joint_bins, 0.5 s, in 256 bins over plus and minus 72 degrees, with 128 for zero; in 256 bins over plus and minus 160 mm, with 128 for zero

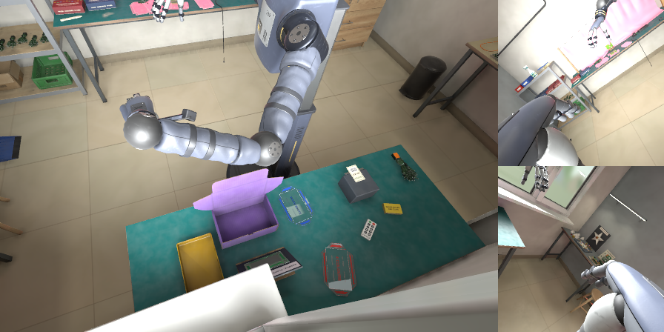R joints 41 97 -41 135 92 -29 1, 429 -250 1229, 26 22 -94, 72 60 34, 96, tips 15 -12 123, 21 106 124, 4 106 125, -13 107 122, -28 104 102. L joints 50 48 -16 78 107 -97 -58, 542 306 1237, 6 -34 -94, -16 93 -34, 96, tips 15 12 123, 21 -106 124, 4 -106 125, -13 -107 122, -28 -104 102. Torso joints 866. Base. Camera 435 842 1784, -19 -51 -84, -96 26 6

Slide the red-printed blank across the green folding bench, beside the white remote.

128 127 128 128 128 127 128 255 128 128 128 128 128 128 128 128 128 128 128 128 128 128 128 128 128 128 127 128 128 128 255 128 128 128 128 128 128 128 128 128 128 128 128 128 128 128 128 39 128 128
